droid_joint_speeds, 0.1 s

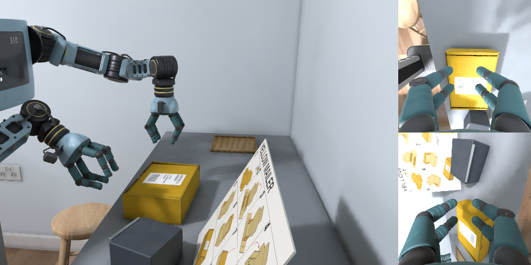R joints 14 33 -64 135 -23 -94 -111, 403 -91 157, 79 -5 -62, -62 4 -79, 25, tips 19 -21 131, 19 21 131, -19 21 131, -19 -21 131. L joints 63 41 -65 97 71 -97 -134, 493 184 172, 0 -1 -100, 100 -7 0, 40, tips 19 28 131, 19 -28 131, -19 -28 131, -19 28 131. Torso joints 744. Base. Camera 723 -844 501, -11 95 -28, 99 12 0

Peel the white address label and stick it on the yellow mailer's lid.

[0.00, 0.00, 0.00, 0.00, 0.00, 0.00, 0.00, 0.77, 0.000, 0.000, 0.000, 0.000, 0.000, 0.000, 0.000, 0.000, 0.000, 0.000, 0.000, 0.000, 0.09, 0.33, 0.17, -0.03, 0.17, -0.12, -0.35, 0.64, 0.000, 0.000, 0.000, 0.000, 0.000, 0.000, 0.000, 0.000, 0.000, 0.000, 0.000, 0.000, 0.000, 0.000, 0.000, 0.00]
